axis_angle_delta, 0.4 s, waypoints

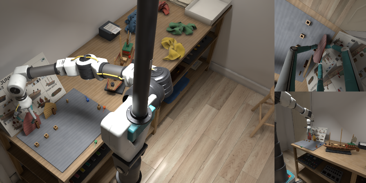R 642 52 102, 1 0 -100, 100 1 1, 25, tips 0 -19 199, 16 10 200, -16 10 200. Base. Camera -368 540 1524, 36 -54 -76, -80 -59 5

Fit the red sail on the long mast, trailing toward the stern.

position: 0.0 0.0 -0.3; rotation: 0.08 -1.00 0.06 0.2; gripper: 1.7; thumb: 0.0 0.5 0.0; index: -0.4 -0.3 0.0; middle: 0.5 -0.3 0.0
base: 0.0 0.0 0.0
